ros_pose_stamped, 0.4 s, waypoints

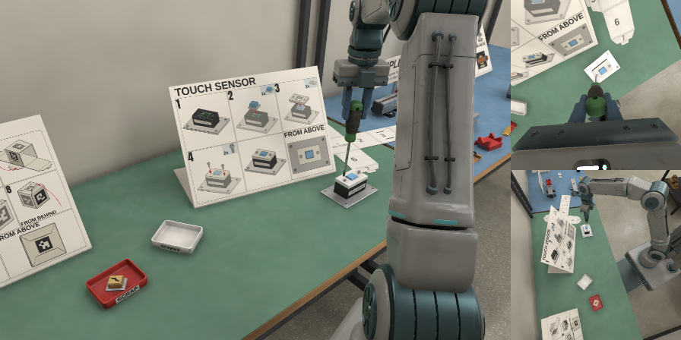R 369 -458 237, -1 2 -100, -73 -69 -1, 31. Base. Camera 29 373 636, 50 -67 -54, -79 -61 2
pose: {position: {x: 0.3687, y: -0.4577, z: 0.2366}, orientation: {x: -0.918, y: 0.396, z: 0.011, w: 0.008}}
gripper: {position: 0.0313}
base: {forward: 0.0000, left: 0.0000, turn_left: 0.000}

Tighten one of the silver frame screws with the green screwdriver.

pose: {position: {x: 0.3700, y: -0.4559, z: 0.2389}, orientation: {x: -0.999, y: -0.039, z: 0.010, w: 0.003}}
gripper: {position: 0.0257}
base: {forward: 0.0001, left: -0.0001, turn_left: 0.000}
